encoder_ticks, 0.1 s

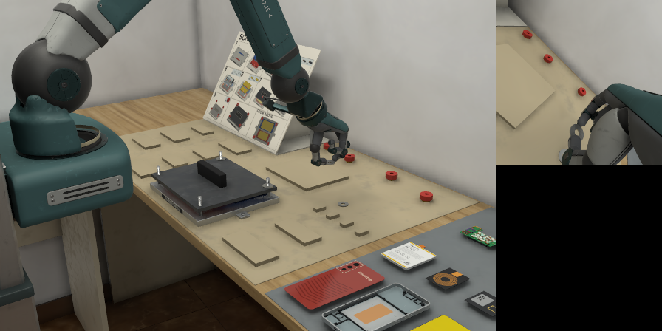R joints -2 43 111 -12 0, 628 34 85, 3 0 -100, 100 3 3, 9, tips 18 29 107, 18 63 108, 6 44 65. Torso joints 689. Base. Camera -160 -924 568, 48 80 -36, 85 -53 -3
2026,2541,3305,1907,2047,9,18,29,107,18,63,108,6,44,65,689,0,0,2048

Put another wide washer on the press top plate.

2000,2494,3415,1850,2046,0,18,31,105,19,59,106,6,44,65,689,0,0,2048
